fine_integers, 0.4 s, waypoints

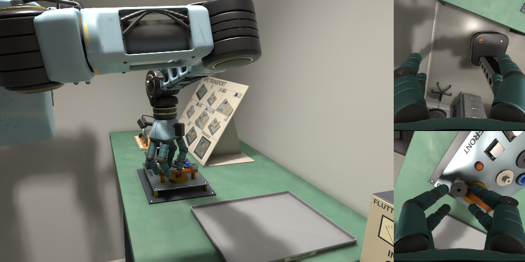R 383 -53 76, 3 -4 -100, 93 38 1, 32, tips 19 -24 131, 19 24 131, -19 23 131, -19 -23 131. L 281 382 273, 0 0 -100, 0 -100 0, 112, tips 19 66 131, 19 -66 131, -19 -66 131, -19 66 131. Base. Camera 11 -693 373, 57 78 -26, 81 -58 2
38320,-5315,7560,17240,25678,-262,3163,1867,-2372,13106,1857,2411,13110,-1857,2338,13112,-1857,-2341,13097,28130,38223,27326,31406,17,-26,11170,1857,6610,13104,1857,-6607,13105,-1857,-6607,13105,-1857,6612,13102,0,0,0

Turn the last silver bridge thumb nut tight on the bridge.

39319,-4262,7599,5953,30346,16,3143,1866,-2365,13109,1857,2382,13103,-1857,2369,13119,-1857,-2363,13098,28138,38259,27308,31416,29,-8,11170,1857,6611,13104,1857,-6607,13105,-1857,-6607,13105,-1857,6614,13101,1,3,0
